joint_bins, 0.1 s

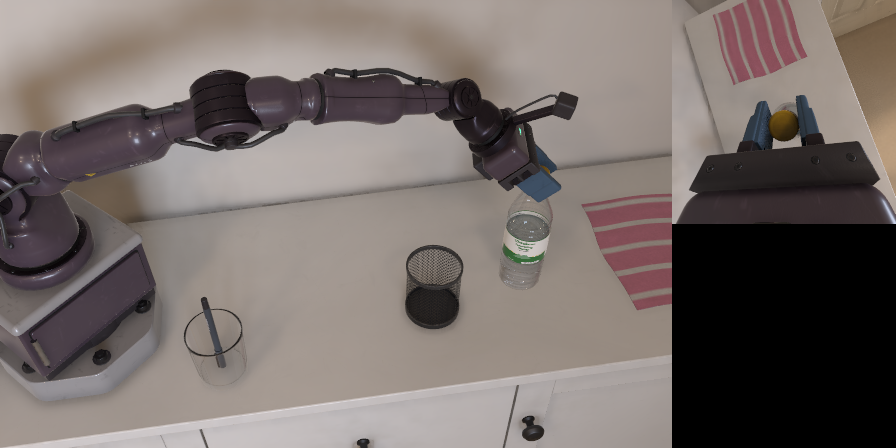R joints -31 67 40 52 106 -37 53, 486 484 1002, 58 38 -72, 55 -84 0, 31. Camera 740 -250 1646, -47 54 -70, 79 61 -5

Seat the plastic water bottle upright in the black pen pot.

128 128 128 128 128 128 128 0
